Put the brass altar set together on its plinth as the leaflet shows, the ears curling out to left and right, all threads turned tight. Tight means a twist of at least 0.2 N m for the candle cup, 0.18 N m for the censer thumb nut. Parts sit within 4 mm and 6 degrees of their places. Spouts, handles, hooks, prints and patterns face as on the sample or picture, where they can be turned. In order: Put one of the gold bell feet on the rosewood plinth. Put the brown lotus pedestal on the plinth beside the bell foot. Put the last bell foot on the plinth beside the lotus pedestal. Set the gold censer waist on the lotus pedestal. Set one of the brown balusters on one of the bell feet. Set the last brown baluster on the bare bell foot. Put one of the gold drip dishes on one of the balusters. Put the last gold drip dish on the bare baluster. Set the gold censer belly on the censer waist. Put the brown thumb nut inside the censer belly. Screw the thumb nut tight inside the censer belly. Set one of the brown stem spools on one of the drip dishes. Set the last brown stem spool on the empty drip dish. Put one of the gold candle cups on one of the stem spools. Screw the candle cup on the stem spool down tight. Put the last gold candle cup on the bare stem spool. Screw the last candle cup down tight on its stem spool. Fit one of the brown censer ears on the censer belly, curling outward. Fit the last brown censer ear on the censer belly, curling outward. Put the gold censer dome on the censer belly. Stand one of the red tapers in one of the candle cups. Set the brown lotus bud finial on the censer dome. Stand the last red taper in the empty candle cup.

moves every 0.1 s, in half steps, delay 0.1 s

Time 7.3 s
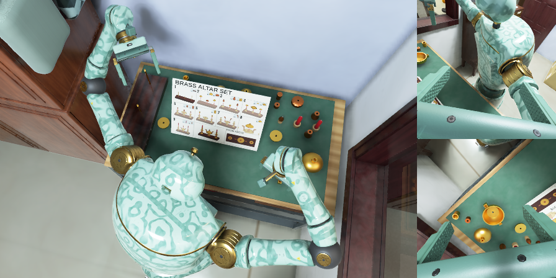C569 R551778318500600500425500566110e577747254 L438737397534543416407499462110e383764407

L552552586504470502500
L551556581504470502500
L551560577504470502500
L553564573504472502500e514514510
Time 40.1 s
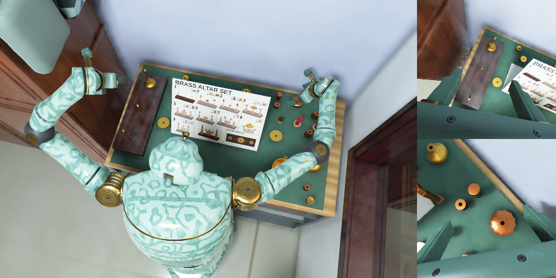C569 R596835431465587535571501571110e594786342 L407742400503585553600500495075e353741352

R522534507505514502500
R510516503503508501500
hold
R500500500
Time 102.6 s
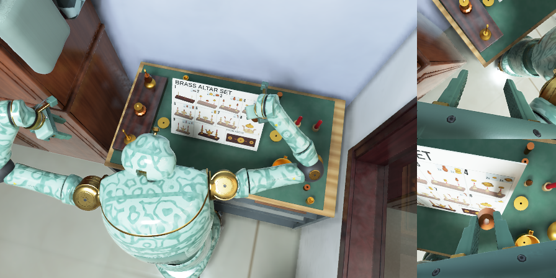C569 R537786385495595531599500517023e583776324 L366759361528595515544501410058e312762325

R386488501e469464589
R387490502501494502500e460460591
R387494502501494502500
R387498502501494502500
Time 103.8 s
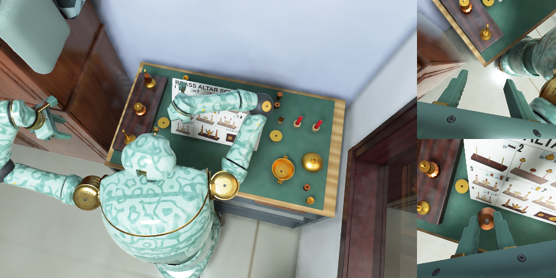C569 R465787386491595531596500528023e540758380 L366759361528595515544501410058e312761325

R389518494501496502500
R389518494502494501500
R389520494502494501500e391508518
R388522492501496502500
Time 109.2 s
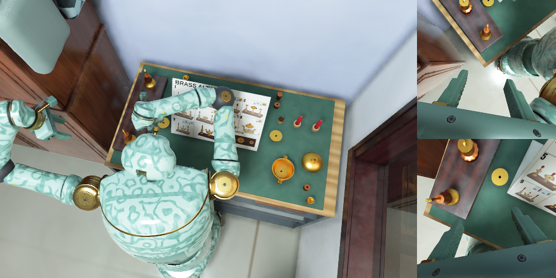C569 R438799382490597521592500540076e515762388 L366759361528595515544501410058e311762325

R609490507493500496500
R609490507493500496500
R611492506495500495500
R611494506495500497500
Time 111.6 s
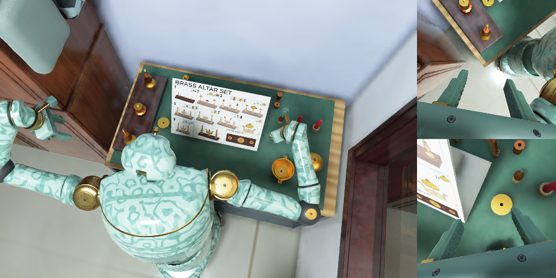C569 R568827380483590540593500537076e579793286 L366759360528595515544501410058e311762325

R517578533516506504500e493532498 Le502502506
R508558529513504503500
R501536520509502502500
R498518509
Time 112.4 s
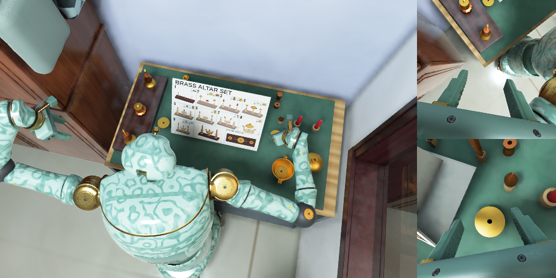C569 R571843387482584550594500534076e578798287 L366759360528595515544501410058e312762326

R501532502
R502540501
R502540499e497516503
R499532498e496516501
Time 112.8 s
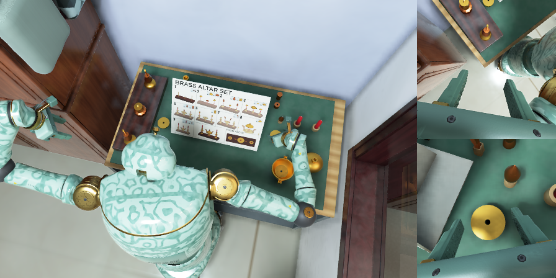C569 R571851388482585550594500534076e578799287 L366759361528595515544501410058e312762326

R499524498e498508501
hold
hold
hold
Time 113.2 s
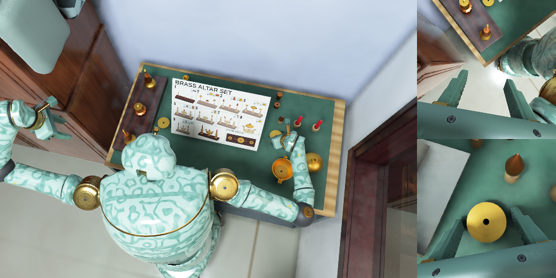C569 R571855387482585550594500534076e577800287 L366759360528595515544501410058e312762326

hold
R500500500500500500460
R500500500500500500460
R500500500500500500460
R499500498500500500490
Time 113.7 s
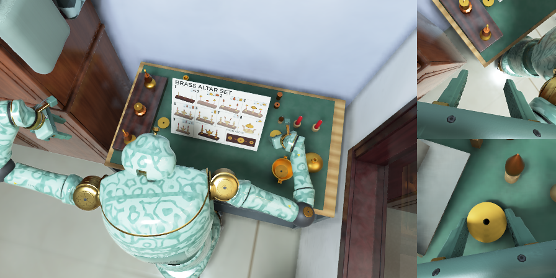C569 R571855387482585550594500534057e577800288 L366759361528595515544501410058e312762326

R499500498500500500490
R500500500500500500490
R500500500
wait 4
R500484500
R499468498
R499446498
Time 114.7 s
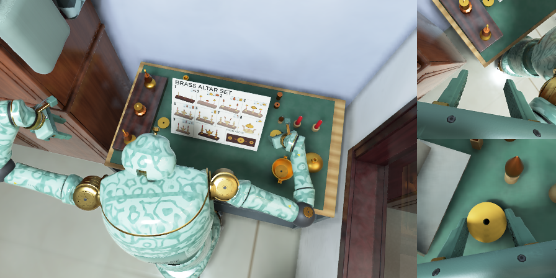C569 R571853387482585550594500534057e578800287 L366759361528595515544501410058e312762326

R497426497
R494408493500502500500e501488496
R491398488e501490496
R485396483e503486497
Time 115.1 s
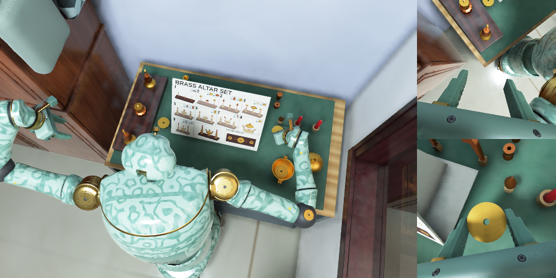C569 R570833386483585550594500533057e578796286 L366759361528595515544501410058e312762326

R477398481500502500500e506486500
R468398481498502501500e508484508
R459400484498502501500e511480520 Le499500496
R449406493498504501500e515478533
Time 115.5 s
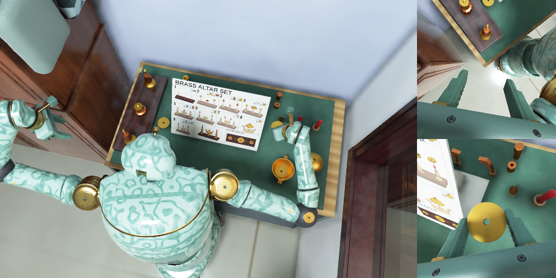C569 R563811382483585550595500532057e579792287 L366759360528595515544501410058e311761325

R439414505e518474553
R430420516498502501500e521468567
R423430522500504500500e518464586
R416440528500504500500
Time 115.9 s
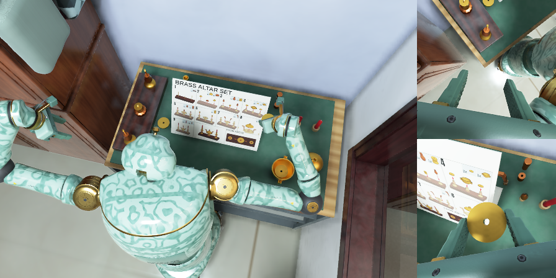C569 R549794384485586549596500529057e583786302 L366759360528595515544501410058e312762325

R412448533500504500500
R408456536500504500500
R407460539500504500500
R407466539502504501500
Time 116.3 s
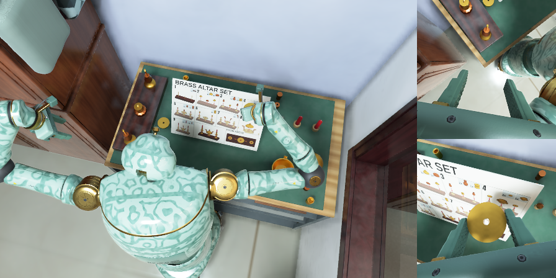C569 R529784392487586549597500525057e583775325 L366759361528595515544501410058e312762325

R407470539502504501500
R404474537502504501500e458450600
R402476538500504500500e448446596
R402478538500504500500
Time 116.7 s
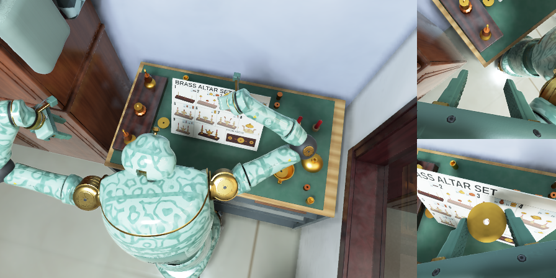C569 R508779400489586550598500522057e574764348 L366759361528595515544501410058e312762325

R403480540502504501500
R403484540502504501500
R403488540502504501500
R403490542502506501500
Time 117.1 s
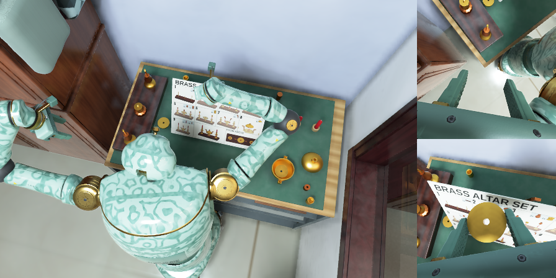C569 R486775409491586550598500518057e557755366 L366759361528595515544501410058e312762325

R403492542
R404494544502504499500
R404498545502504499500
R407504547502504501500
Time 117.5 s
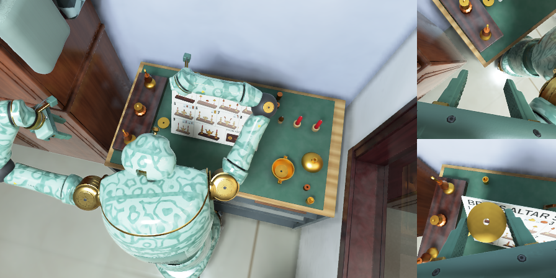C569 R468775417493586551599499515057e542751375 L366759361528595515544501410058e312762325

R407510549501504502500
R411516554
R414522558502502501500
R420534558502504501500
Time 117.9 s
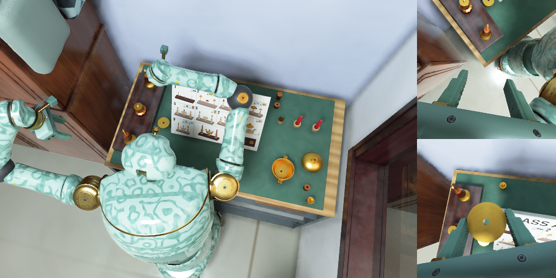C569 R447778428494586551599500512057e521750383 L366759361528595515544501410058e312762325

R426542558
R434550563
R440556563502500499500
R446566564504502501500
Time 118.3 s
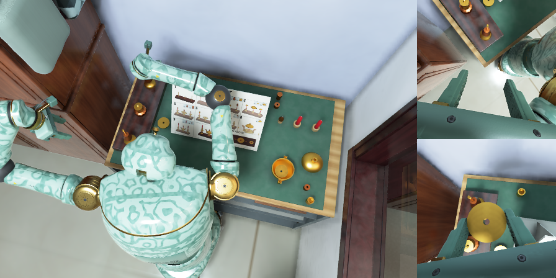C569 R431788441495586551599500510057e502755387 L366759361528595515544501410058e312762325

R454570562
R463570557
R474562550
R483548538504498499500
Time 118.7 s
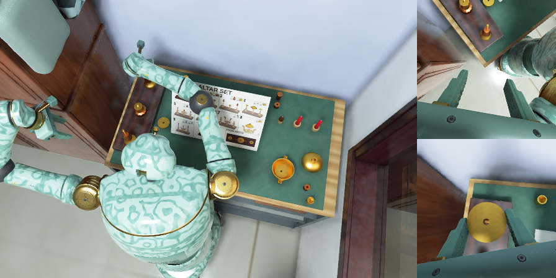C569 R420804454495585552600501509057e484768387 L366759361528595515544501410058e312762325

R492530525
R500514515
hold
hold
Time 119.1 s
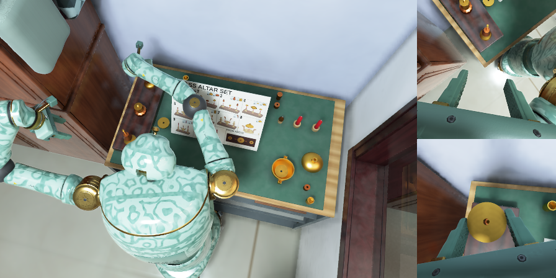C569 R418809457495585553600500510057e480771386 L366759361528595515544501410058e312762325

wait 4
R502498499
hold
hold
hold
R499508496
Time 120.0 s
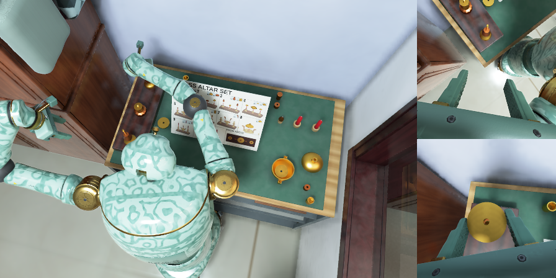C569 R419809458495585553600500510057e480771386 L366759361528595515544501410058e312762325

R499516496
R499518498
R499518498
R501528498
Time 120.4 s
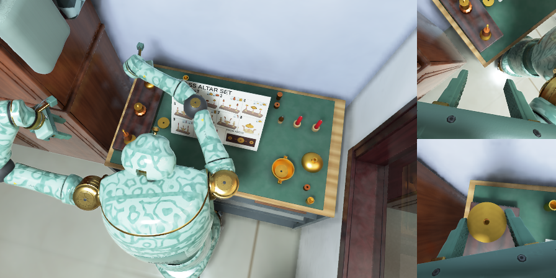C569 R418812457495585553600500510057e481773387 L366759361528595515544501410058e312762325

R501540498
R502544499
R502542499
R501530498
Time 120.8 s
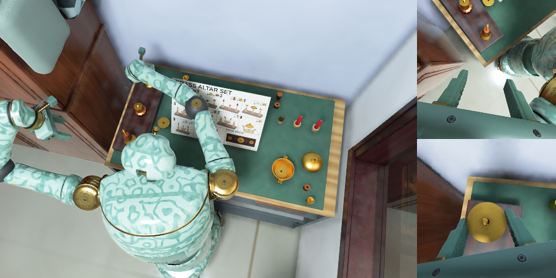C569 R418820457495585553599500510057e482777388 L366759361528595515544501410058e312762325

R501518498
R502506499
hold
hold
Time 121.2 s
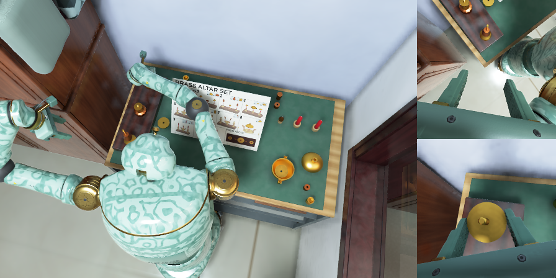C569 R418825457495584553599500510057e482780388 L366759361528595515544501410058e312762325

hold
R502500499500500500518
hold
hold
R499498498
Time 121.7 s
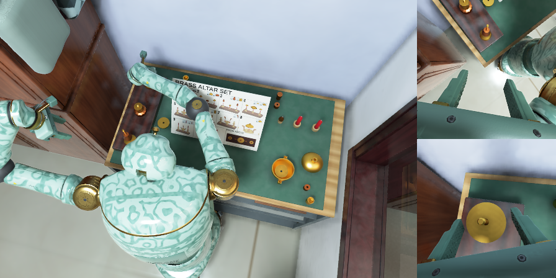C569 R419825457495585553599500510075e482780388 L366759361528595515544501410058e312762325

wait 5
R499498498
hold
hold
hold
R499482498
R501466496498502501500
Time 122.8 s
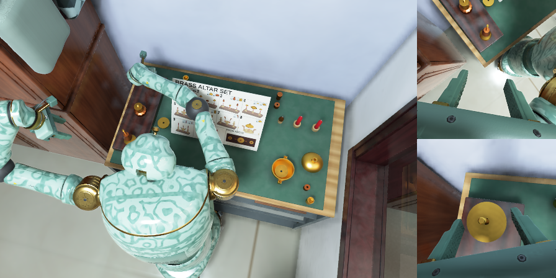C569 R419825457495585553599500510075e482780388 L366759361528595515544501410058e312762325

R504462483496512501500
R507470465494522502500
R510482452494530500500
R515496445492536500500
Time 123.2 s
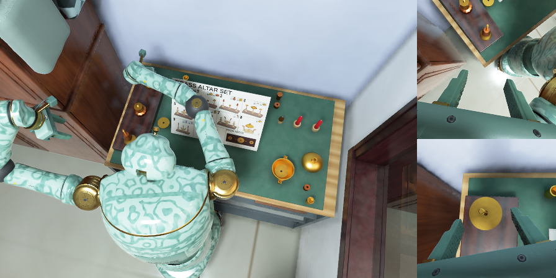C569 R420817451502586550600501496075e482774387 L366759361528595515544501410058e312762325

R514502443492538500500
R515506445492538500500
R515508445490538503500
R517512446492538502500
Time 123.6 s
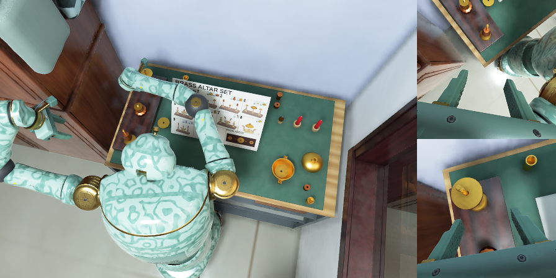C569 R423819439514589543595501468075e482772387 L366759361528595515544501410058e312762325

R517514448492538502500
R516516448492538502500
R516518450495538503500e504490499
R517520452495540503500e502490499
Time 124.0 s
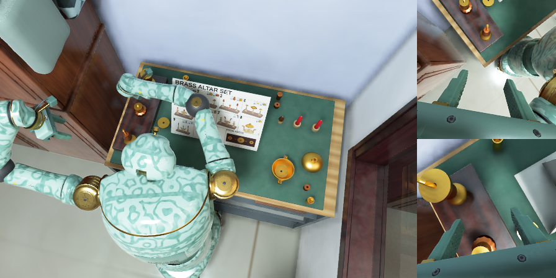C569 R426822428523591533582501443075e483771387 L366759361528595515544501410058e312762325

R518522456495540503500
R516526459495538503500
R517526461497536503500
R517526461499538502500
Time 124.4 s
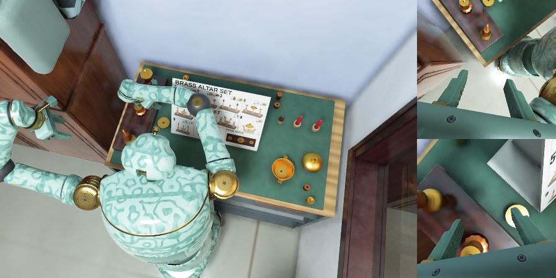C569 R429827420528593524564501423075e484772388 L366759361528595515544501410058e312762325

R515530463496538501500
R516534465496538501500
R516538467499538502500e509520504
R517538469501538502500
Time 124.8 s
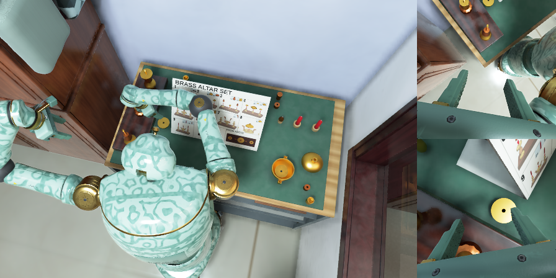C569 R433835412532594513536500407075e486777389 L366759361528595515544501410058e312762325

R515538471499534502500
R514536476498530501500
R512526482500524500500
R507516488500516500500
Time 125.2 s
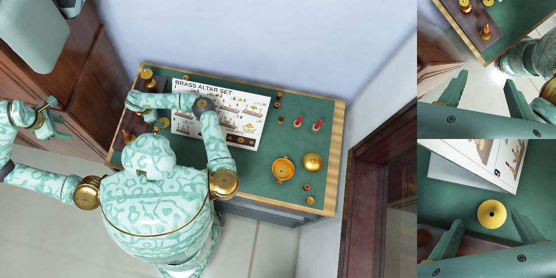C569 R436842407534594505516500401075e488782389 L366759361528595515544501410058e312762325

R504508493
hold
hold
hold
R500514500
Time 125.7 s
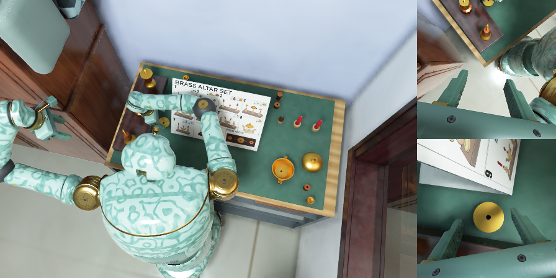C569 R437844406534594504511500401075e489784390 L366759361528595515544501410058e312762325

R500530500
R501540498
R501540498
R500532500
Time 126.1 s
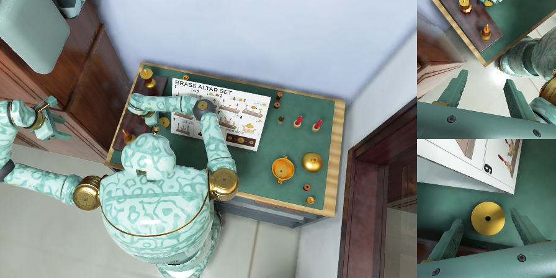C569 R437850406534594504511500401075e489788389 L366759361528595515544501410058e312762325

R500524500
hold
hold
hold
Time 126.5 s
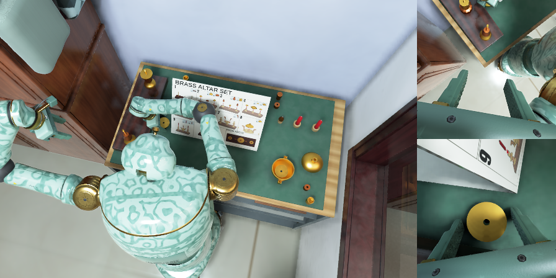C569 R437855406534594504511500401075e488792389 L366759361528595515544501410058e312762325

R499500498500500500460
R499500498500500500460
R500498500500500500460
R500498500500500500490
